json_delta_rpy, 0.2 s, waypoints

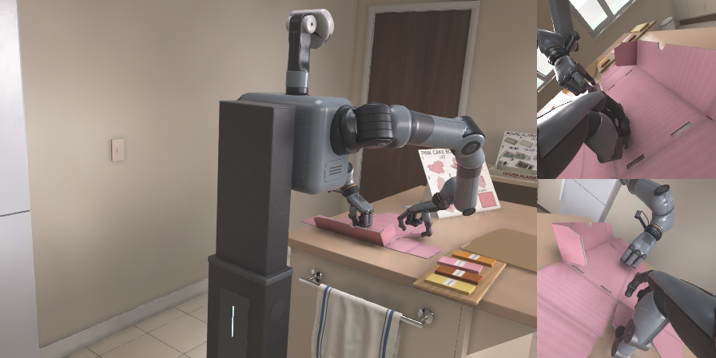R 587 -146 25, -3 11 -99, 0 99 11, 34, tips 17 11 111, 27 80 112, 6 44 75, -13 40 67. L 537 45 -3, 1 -1 -100, 2 100 -1, 0, tips 14 -48 102, 24 -43 103, 6 -43 72, -13 -40 66. Base. Camera -1009 -812 557, 74 63 -22, 66 -75 5

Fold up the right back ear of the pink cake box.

{"right": {"position": {"x": 2.1, "y": 2.0, "z": 4.0}, "rotation": {"roll": 0.2, "pitch": 1.9, "yaw": 0.1}, "grip": 0.31, "thumb": {"thumb_x": 0.3, "thumb_y": 3.7, "thumb_z": -1.2}, "index": {"index_x": 0.0, "index_y": -2.5, "index_z": -1.5}, "middle": {"middle_x": 0.0, "middle_y": 0.0, "middle_z": 0.1}, "ring": {"ring_x": 0.0, "ring_y": 0.0, "ring_z": 0.1}}, "left": {"position": {"x": -2.2, "y": 2.8, "z": -20.4}, "rotation": {"roll": 0.8, "pitch": 0.8, "yaw": 0.2}, "thumb": {"thumb_x": 3.9, "thumb_y": 5.0, "thumb_z": 5.6}, "index": {"index_x": 1.0, "index_y": -6.8, "index_z": 5.6}, "middle": {"middle_x": 0.0, "middle_y": -0.3, "middle_z": 0.7}, "ring": {"ring_x": 0.0, "ring_y": 0.0, "ring_z": 0.1}}}
